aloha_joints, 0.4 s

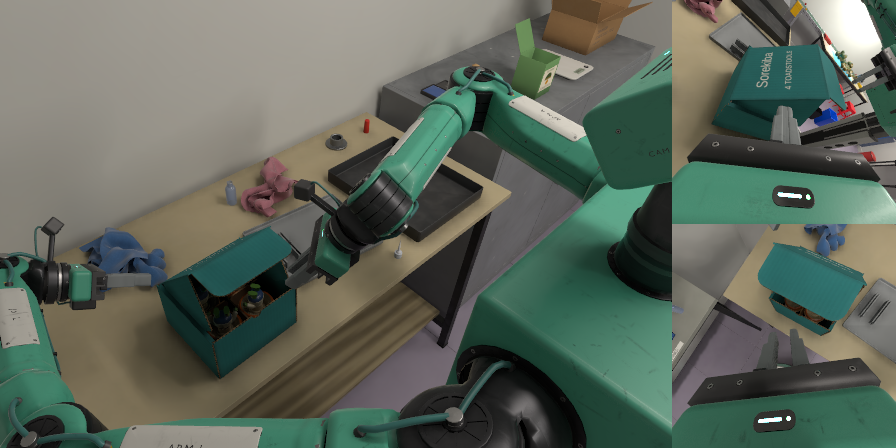R joints 90 12 -90 121 -124 76 71, 461 126 287, 44 39 -81, 67 -75 0, 18. L joints 71 44 -77 52 -34 94 -66, 674 301 220, -25 -89 -39, -84 1 54, 0. Torso joints 696. Base. Camera 31 467 906, 52 -52 -68, -68 -74 4
[1.245, 0.765, -1.349, 0.911, -0.601, 1.644, -1.147, 0.00, 1.578, 0.213, -1.572, 2.110, -2.156, 1.335, 1.243, 0.16, 0.696, 0.000, 0.000, 0.000]

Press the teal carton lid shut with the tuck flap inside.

[1.290, 0.587, -1.359, 0.679, -0.757, 1.640, -1.443, 0.00, 1.567, 0.146, -1.565, 1.945, -2.140, 1.278, 1.150, 0.00, 0.696, 0.000, 0.000, 0.000]
